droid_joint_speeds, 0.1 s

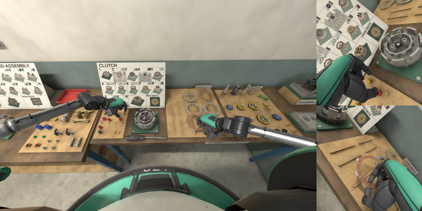R joints -5 82 -36 128 27 -35 46, 332 -258 55, -1 -1 -100, 93 36 -1, 5, tips 18 31 107, 18 59 109, 6 44 68, -9 41 60, -21 40 54. L joints 49 64 -74 108 59 -40 13, 446 191 79, -1 0 -100, -80 60 1, 20, tips 15 -22 125, 15 -71 126, 6 -44 75, -10 -40 66, -21 -39 60. Torso joints 410. Base. Head -3 51. Camera 79 -5 595, 62 -3 -78, -5 -100 0

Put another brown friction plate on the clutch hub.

[0.59, -0.68, -0.23, 0.09, 0.31, -0.69, -0.75, 0.99, 0.000, 0.000, 0.000, 0.000, 0.000, 0.000, 0.000, 0.000, 0.000, 0.000, 0.000, 0.000, 0.000, 0.000, 0.000, 0.00, 0.00, 0.00, 0.01, -0.01, -0.01, 0.01, 0.79, 0.000, 0.000, 0.000, 0.000, 0.000, 0.000, 0.000, 0.000, 0.000, 0.000, 0.000, 0.000, 0.000, 0.000, 0.000, -0.001, 0.000, 0.000, 0.00, 0.00, 0.00]
